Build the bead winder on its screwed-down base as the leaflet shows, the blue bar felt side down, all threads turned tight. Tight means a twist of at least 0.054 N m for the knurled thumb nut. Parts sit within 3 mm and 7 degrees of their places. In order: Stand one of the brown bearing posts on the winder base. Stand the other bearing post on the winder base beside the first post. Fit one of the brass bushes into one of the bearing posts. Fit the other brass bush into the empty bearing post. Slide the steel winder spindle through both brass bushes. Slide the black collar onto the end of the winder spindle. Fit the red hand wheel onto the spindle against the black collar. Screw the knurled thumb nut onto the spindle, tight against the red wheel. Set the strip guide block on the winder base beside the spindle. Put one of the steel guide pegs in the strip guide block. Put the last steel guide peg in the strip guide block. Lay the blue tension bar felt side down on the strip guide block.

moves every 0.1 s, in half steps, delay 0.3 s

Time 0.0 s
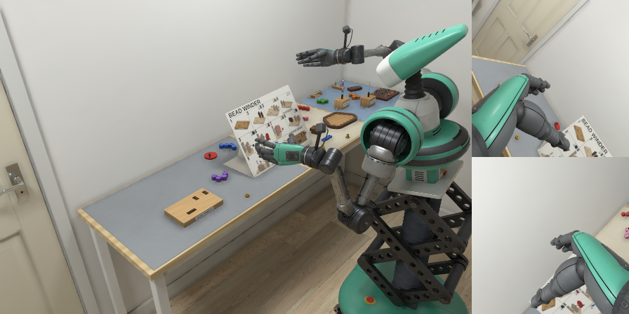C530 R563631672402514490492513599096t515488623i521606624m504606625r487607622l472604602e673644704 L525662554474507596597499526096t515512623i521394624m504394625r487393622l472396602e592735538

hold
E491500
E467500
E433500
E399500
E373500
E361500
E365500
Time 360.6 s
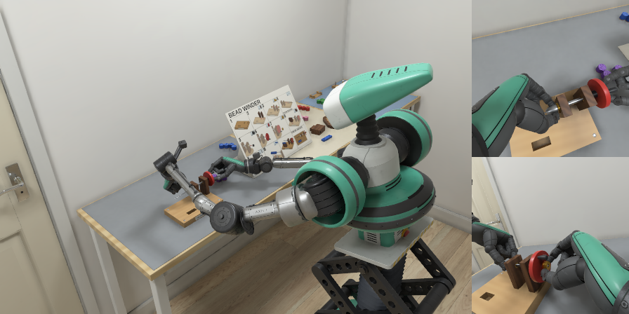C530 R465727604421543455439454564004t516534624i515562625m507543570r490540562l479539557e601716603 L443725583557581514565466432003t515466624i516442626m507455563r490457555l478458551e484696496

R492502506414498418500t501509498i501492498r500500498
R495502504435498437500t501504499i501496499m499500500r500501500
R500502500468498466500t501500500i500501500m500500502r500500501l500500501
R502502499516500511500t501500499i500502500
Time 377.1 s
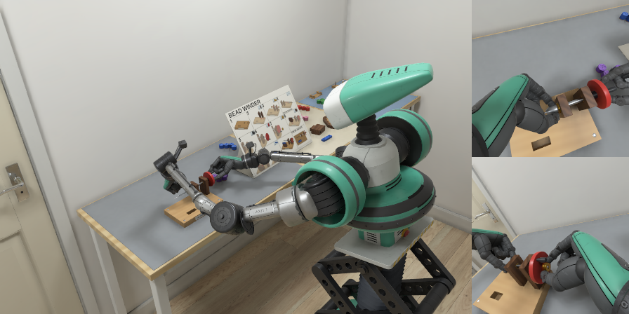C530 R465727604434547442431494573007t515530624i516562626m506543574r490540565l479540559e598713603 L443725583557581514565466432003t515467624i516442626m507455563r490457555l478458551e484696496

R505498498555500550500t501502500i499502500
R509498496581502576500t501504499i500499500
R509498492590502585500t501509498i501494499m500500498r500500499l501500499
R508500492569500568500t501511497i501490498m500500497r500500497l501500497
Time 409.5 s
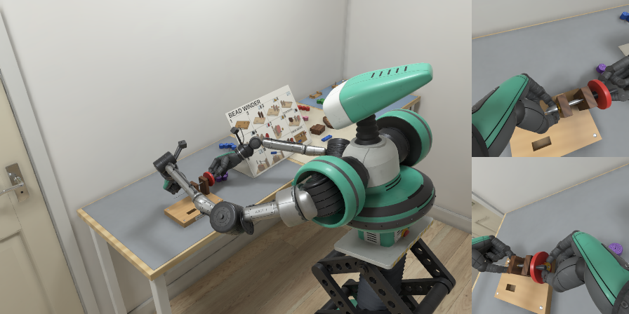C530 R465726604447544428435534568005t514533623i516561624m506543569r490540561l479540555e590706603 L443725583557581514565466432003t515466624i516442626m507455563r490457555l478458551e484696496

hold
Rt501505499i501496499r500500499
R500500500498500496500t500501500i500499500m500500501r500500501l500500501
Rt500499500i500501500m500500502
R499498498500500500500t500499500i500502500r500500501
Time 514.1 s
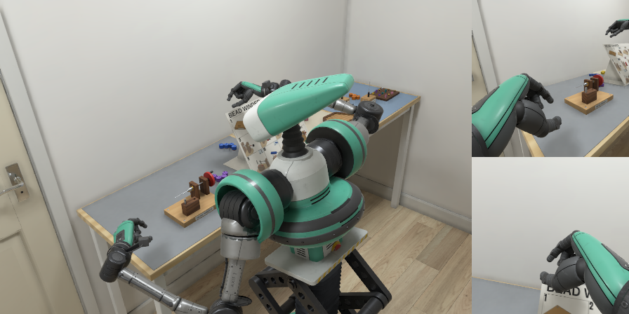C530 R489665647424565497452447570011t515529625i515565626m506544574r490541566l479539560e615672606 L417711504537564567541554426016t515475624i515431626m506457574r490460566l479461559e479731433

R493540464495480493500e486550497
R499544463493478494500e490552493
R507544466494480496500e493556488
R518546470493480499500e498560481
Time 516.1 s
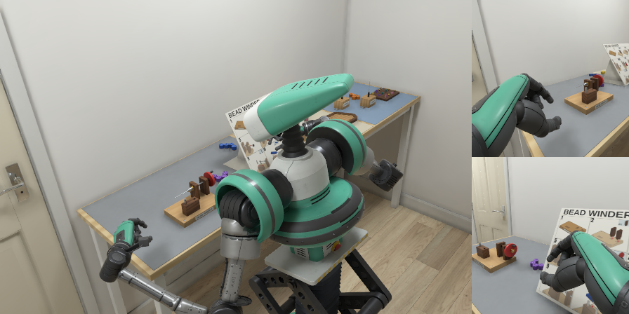C530 R531708626432562462428448546011t515529625i515565626m506544574r490541566l479539560e627715569 L417711504537564567541554426016t515475624i515431626m506457574r490460566l479461559e479731433

R531506495504502498500e511494480
R516502497e506494489
R506502499
hold
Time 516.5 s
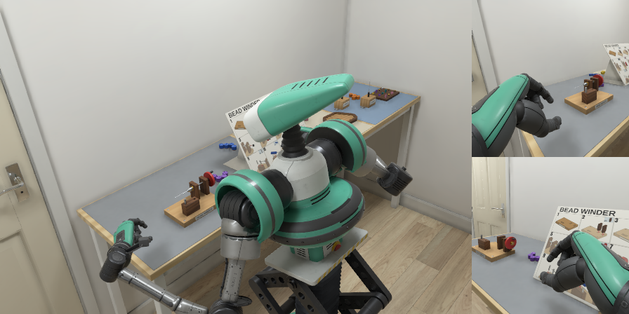C530 R543711626431564467429446545011t515529625i515565626m506544574r490541566l479539560e631713560 L417711504537564567541554426016t515475624i515431626m506457574r490460566l479461559e479731433

hold
hold
Rt500498500i500501500
hold
hold
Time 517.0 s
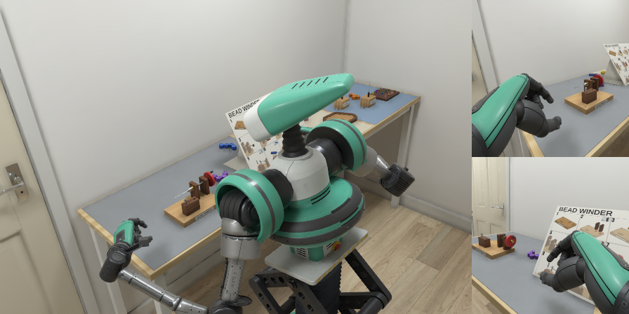C530 R545711625431564467429446545011t515529625i515565626m506544574r490541566l479539560e632713559 L417711504537564567541554426016t515475624i515431626m506457574r490460566l479461559e479730433

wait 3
B500499500
B500496500
B501492500
L503498501 B501488500
B501483500
B501478500
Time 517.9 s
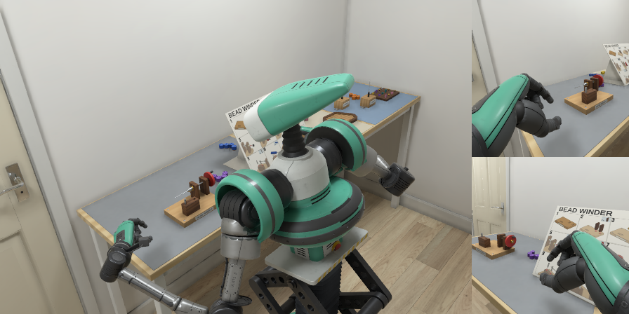C530 R545711625431564467429446544013t515527625i515566626m506544574r490541566l479539560e632713559 L418711505537564568541554426016t515475624i515431626m506457574r490460566l479461559e480730434

B502474500
B502470500
B502466500
B503462500
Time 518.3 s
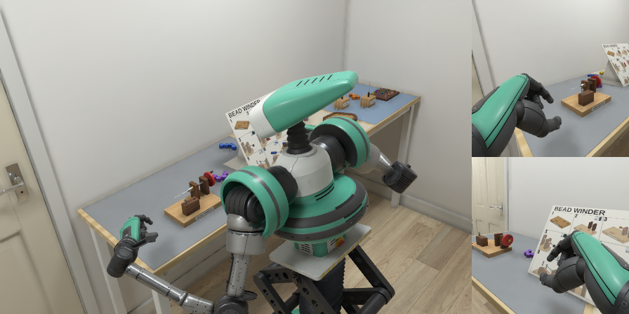C530 R550711630431565467429446544013t515527625i515566626m506544574r490541566l479539560e636713564 L422711509537564568541554426016t515475624i515431626m506457574r490460566l479461559e484730439

B503458500
B503454500
B503451500
B504448500
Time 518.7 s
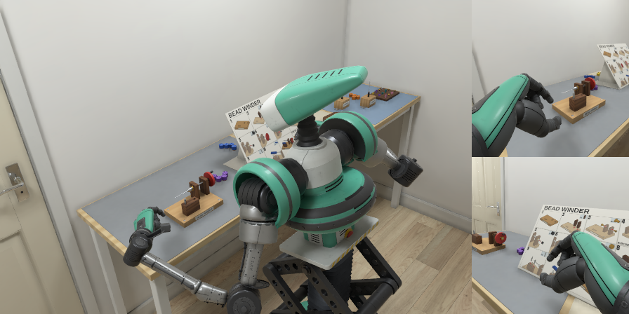C530 R559711640431564467429446545013t515527625i515566626m506544574r490541566l479539560e646713574 L432711519537564568541554426016t515475624i515431626m506457574r490460566l479461559e493730449

B504445500
B504442500
B504439499
B504437499
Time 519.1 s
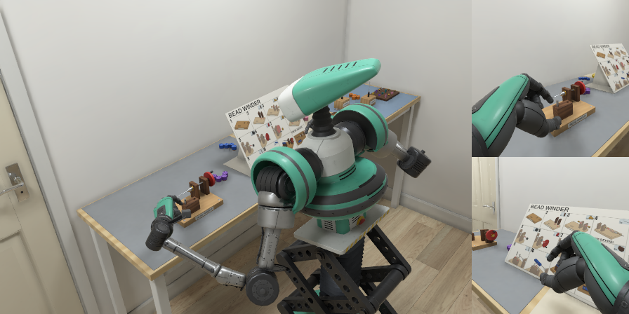C530 R573711655431564467429446545013t515527625i515566626m506544574r490541566l479539560e659713589 L445711534537564567541554426016t515475624i515431626m506457574r490460566l479461559e507730464

B504436500
B505434500
B505432500
B505431500
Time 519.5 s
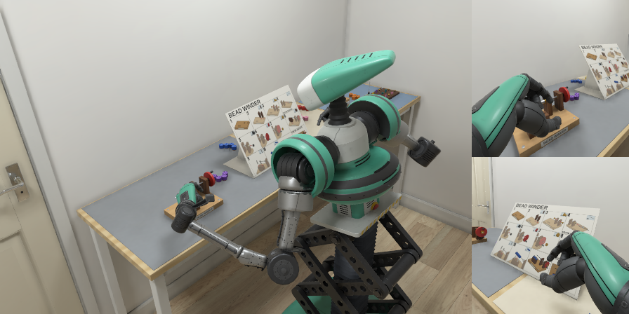C530 R590711674431564467429446545013t515527625i515566626m506544574r490541566l479539560e676713607 L462711553537564567541554426016t515475624i515431626m506457574r490460566l479461559e524730482

B505431500
B505430500
B504430500
B504430500
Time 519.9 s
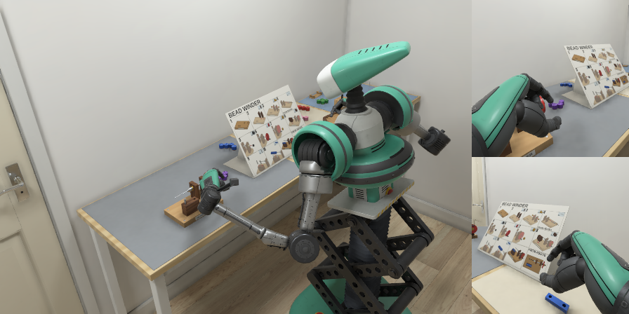C530 R609711694431564467429446545013t515527625i515566626m506544574r490541566l479539560e695713628 L481711573537564567541554426016t515475624i515431626m506457574r490460566l479461559e543730502

B505430500
B505431500
B505432500
B504434499
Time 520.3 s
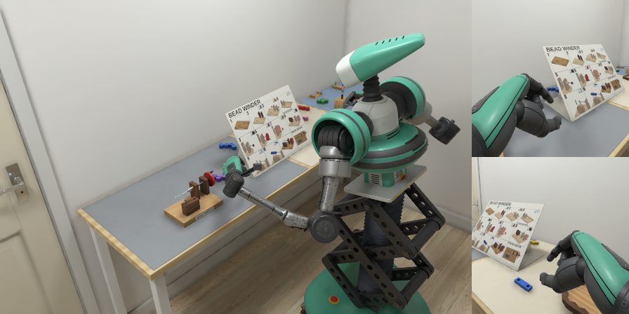C530 R629711716431564467429446545013t515527625i515566626m506544574r490541566l479539560e715713649 L501711595537564567541554426016t515475624i515431626m506457574r490460566l479461559e562730524

B504435500
B504437500
B505439500
B504442499
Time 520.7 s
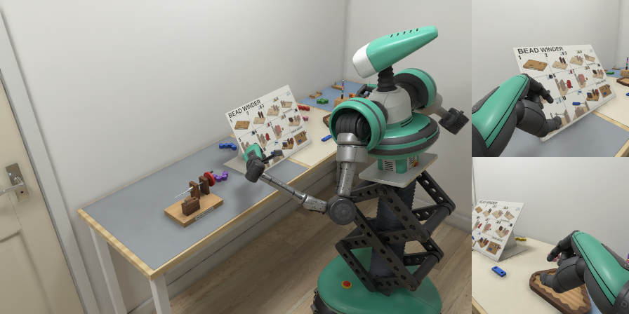C530 R648711737431564467429446545013t515527625i515566626m506544574r490541566l479539560e734713670 L520711616537564567540554426016t515475624i515431626m506457574r490460566l479461559e581730545

B504444500
B504447500
B504450500
B503454500
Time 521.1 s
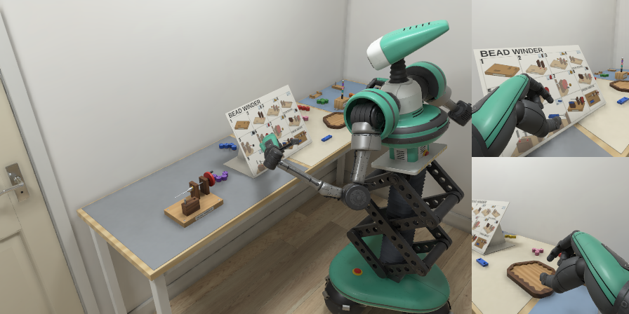C530 R665711755431564467429446545013t515527625i515566626m506544574r490541566l479539560e751713688 L537711635537564567540554426016t515475624i515431626m506457574r490460566l479461559e599730563

B503457500
B502461500
B502465500
B502469500
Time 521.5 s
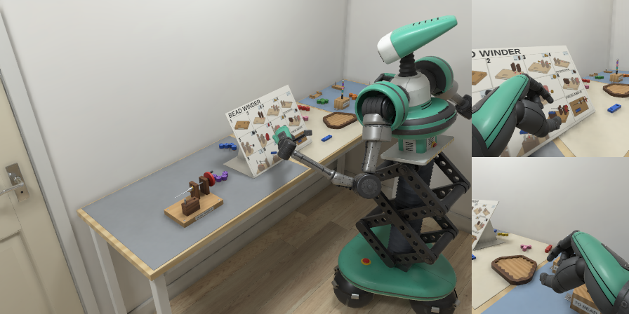C530 R679711771431564467429446545013t515527625i515566626m506544574r490541566l479539560e766713704 L551711650537564567540554426016t515475624i515431626m506457574r490460566l479461559e613730579

R499498498 B502473500
B502477500
B501482500
B501487500
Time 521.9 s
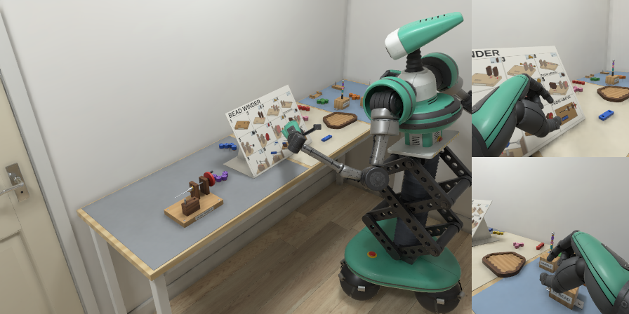C530 R690711782431564467429446545013t515527625i515566626m506544574r490541566l479539560e776713715 L562711661537564567540554426016t515475624i515431626m506457574r490460566l479461559e623730590

B500491500
hold
hold
hold
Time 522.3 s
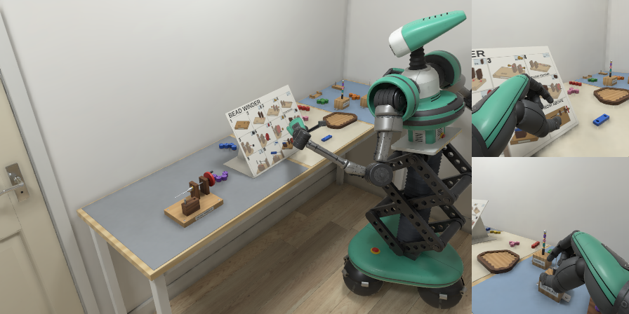C530 R695711788431564467429446545013t515527625i515566626m506544574r490541566l479539560e781713721 L567711667537564567540554426016t515475624i515431626m506457574r490460566l479461559e628730596

hold
hold
hold
R500464500
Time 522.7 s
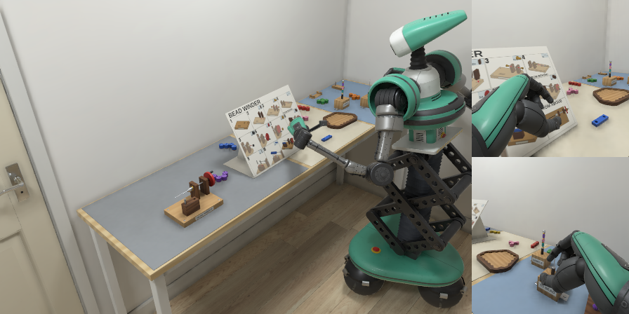C530 R696711788431564468429446545013t515527625i515566626m506544574r490541566l479539560e782713721 L568711667537564567540554426016t515475624i515431626m506457574r490460566l479461559e629730596

R499426498
R499398498
R499390498e512468536
R499384498e510462543
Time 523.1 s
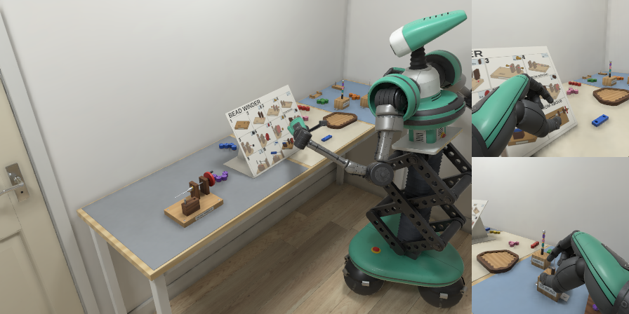C530 R696709788431564467429446545014t515527625i515566626m506544574r490541566l479539560e782712722 L568711667537564567540554426016t515475624i515431626m506457574r490460566l479461559e629730596

R499384498e508462547
R499384498e502460549
R497392499e498460551
R500412500e500464539
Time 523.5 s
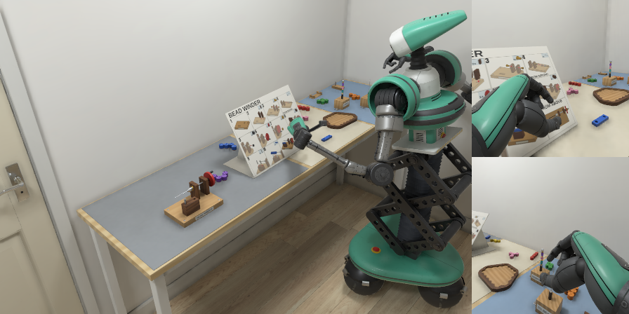C530 R696687788431565468429446545014t515527625i515566626m506544574r490541566l479539560e784706729 L568711667537564567540554426016t515475624i515431626m506457574r490460566l479461559e629730596

R500440500
R500468500
hold
R500500500
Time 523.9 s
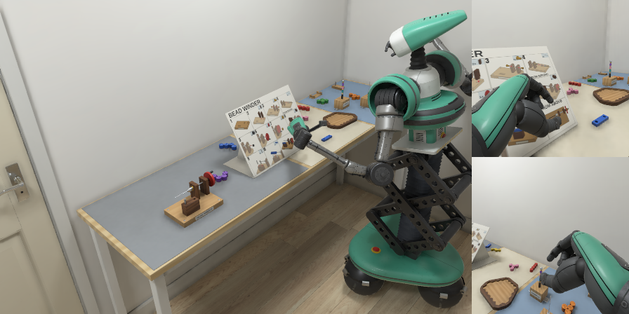C530 R696665788431565468428446545014t515527625i515566626m506544574r490541566l479539560e785698739 L568711667537564567540554426016t515475624i515431626m506457574r490460566l479461559e629730596

hold
R500500500
R500502504498500501500
R499504512496502502500
R495508524492506501500e492508508
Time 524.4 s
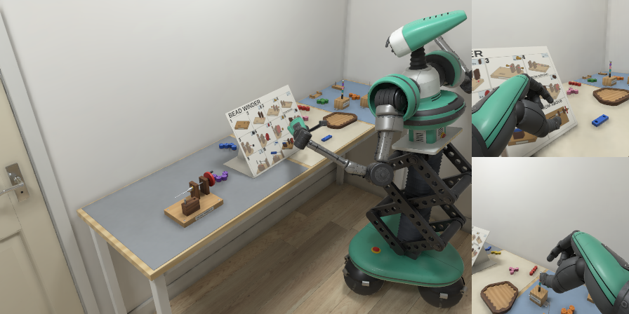C530 R696661788431565468429446545014t515527625i515566626m506544574r490541566l479539560e784696741 L568711667537564567540554426016t515475624i515431626m506457574r490460566l479461559e629730596

R493512538487512501500e484514514
R490520552483516501500e479518518
R487526565478518501500e477518521
R482534573474522501500e472518526
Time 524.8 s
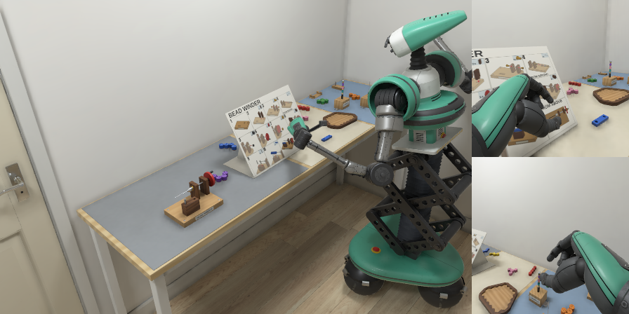C530 R695662791429563467430448549014t515527625i515566626m506544574r490541566l479539560e784697741 L568711667537564567540554426016t515475624i515431626m506457574r490460566l479461559e629730596

R474536579471524500500e468520527
R468544586470526500500e464518531
R461550589469528499500e459516536
R455554592467528495500e453512538
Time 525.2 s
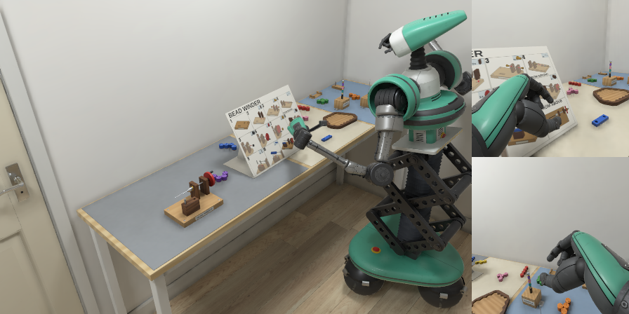C530 R692668805425557467438457566014t515527625i515566626m506544574r490541566l479539560e779700746 L568711667537564567540554426016t515475624i515431626m506457574r490460566l479461559e629730596

R451556592469530494500e451506542
R446556590470530491500e451502542
R445556588474532490500e451496542
R446550585477532488500e451490542
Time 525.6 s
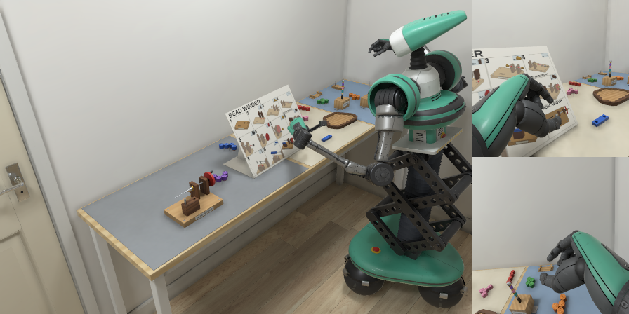C530 R683678824420552469452476584014t515527625i515566626m506544574r490541566l479539560e770703754 L568711667537564567540554426016t515475624i515431626m506457574r490460566l479461559e629730596

R448546580481532487500e452484539
R453542576485532487500
R460532572492534486500
R471524568495532485500e463474530
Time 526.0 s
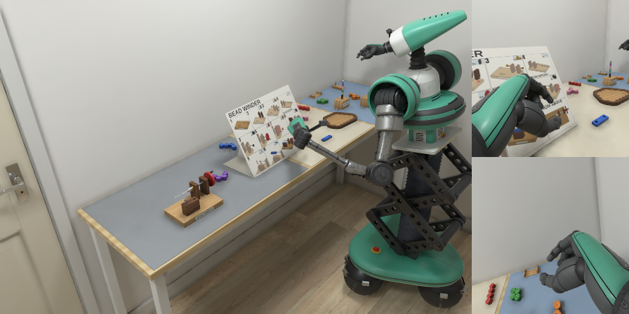C530 R672689842419553476470496595014t515527625i515566626m506544574r490541566l479539560e760702762 L568711667537564567540554426016t515475624i515431626m506457574r490460566l479461559e629730596

R478514564498530486500e468470527
R486506558501528488500e474468525
R492502552504524489500e478474519
R498496545505522491500e480476515
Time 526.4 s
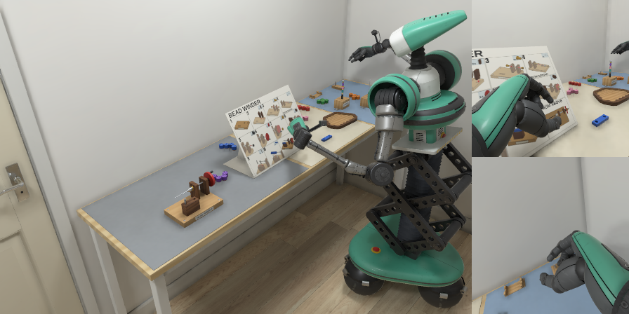C530 R665696857421560490491504600014t515527625i515566626m506544574r490541566l479539560e751698769 L568711667537564567540554426016t515475624i515431626m506457574r490460566l479461559e629730596

R500496535505518491500e483480512
R501494526504514494500e489484509
R501496517503508497500e493490505
R502498510
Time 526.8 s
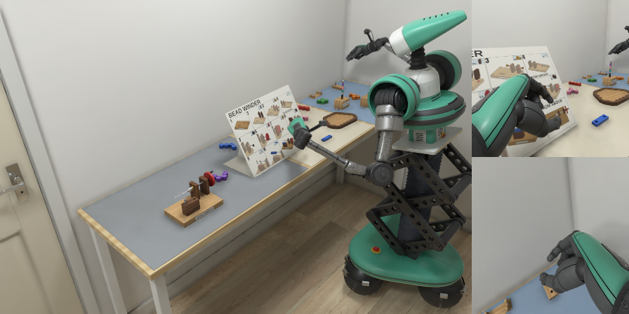C530 R664697868425566505508502600014t515527625i515566626m506544574r490541566l479539560e745692774 L568711667537564567540554426016t515475624i515431626m506457574r490460566l479461559e629730596

R502498504502502499500
hold
hold
hold
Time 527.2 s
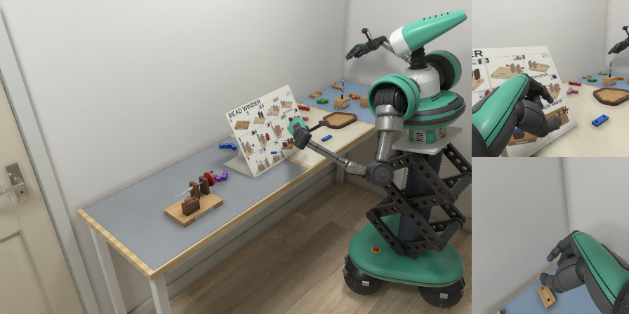C530 R664696871427568510513500599014t515527625i515566626m506544574r490541566l479539560e744690775 L568711667537564567540554426016t515475624i515431626m506457574r490460566l479461559e629730596

hold
R500526500
R500554500
R500580500
R500590500
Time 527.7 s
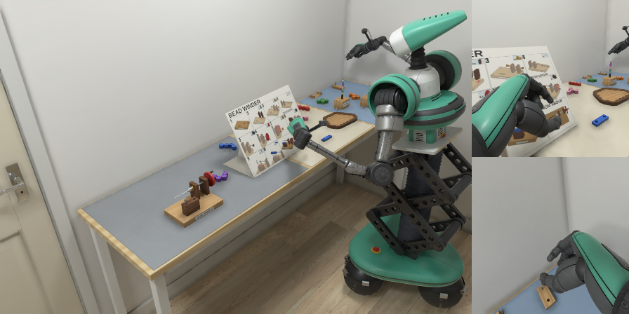C530 R664696871427568510514499599014t515527625i515566626m506544574r490541566l479539560e744690775 L568711667537564567540554426016t515475624i515431626m506457574r490460566l479461559e629730596

R500594500
R502586499
R501566497
R499546498
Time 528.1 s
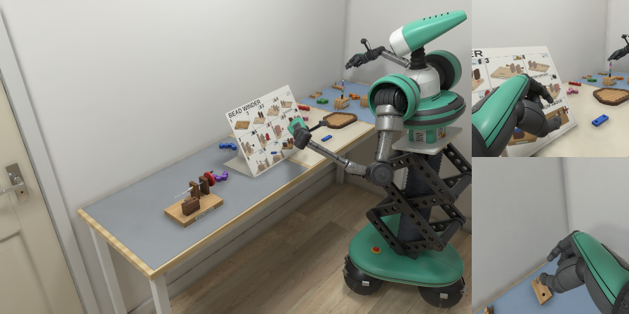C530 R664713871427568510513499599014t515527625i515566626m506544574r490541566l479539560e745695773 L568711667537564567540554426016t515475624i515431626m506457574r490460566l479461559e629730596

R500522500
R500508500
hold
hold
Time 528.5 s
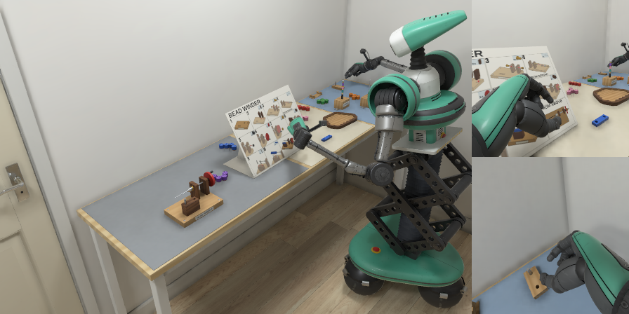C530 R664726871427568510513499599014t515527625i515566626m506544574r490541566l479539560e744699771 L568711667537564567540554426016t515475624i515431626m506457574r490460566l479461559e629730596

R474512505
R449526507498502501500
R432536510
R437536510
R455532507
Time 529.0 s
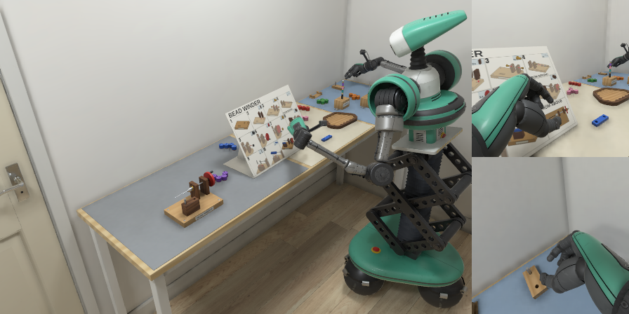C530 R663727872427568510513499599014t515527625i515566626m506544574r490541566l479539560e742700771 L568711667537564567540554426016t515475624i515431626m506457574r490460566l479461559e629730596

R476524504499502498500
R490514502
hold
hold
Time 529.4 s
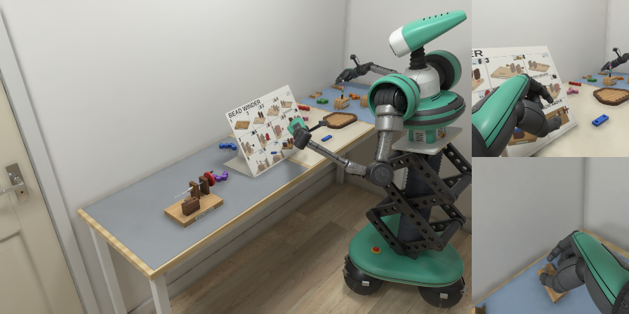C530 R651734874427568510514500599014t515527625i515566626m506544574r490541566l479539560e729702772 L568711667537564567540554426016t515475624i515431626m506457574r490460566l479461559e629730596

hold
R502498499
R502496499t500504500i500496500
Rt500506500i500494500
Rt500506500i500494500
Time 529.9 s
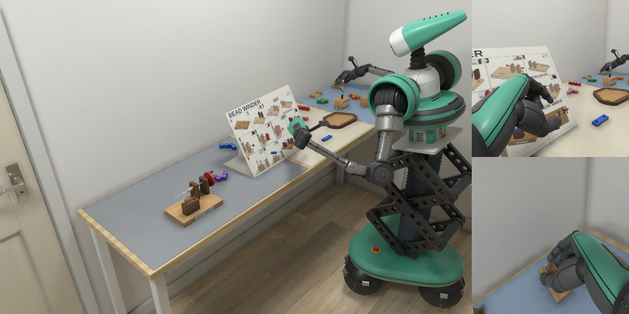C530 R649736874428568510515501599014t515527625i515566626m506544574r490541566l479539560e727702772 L568711667537564567540554426016t515475624i515431626m506457574r490460566l479461559e629730596

Rt500506500i501493500
Rt500505500i501494500
Rt500505500i501493500
Rt500505500i501493500
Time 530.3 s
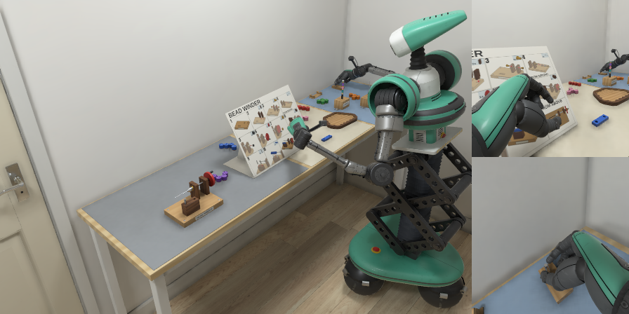C530 R650736874428568510515501599006t515532625i515561626m506544574r490541566l479539560e727702772 L568711667537564567540554426016t515475624i515431626m506457574r490460566l479461559e629730596

Rt500502499i500496499
Rt500507497i501493497m500500498r500500498l500500499
Rt501509497i501493497m500500497r500500497l501500497
Rt501511497i501496498m500500497
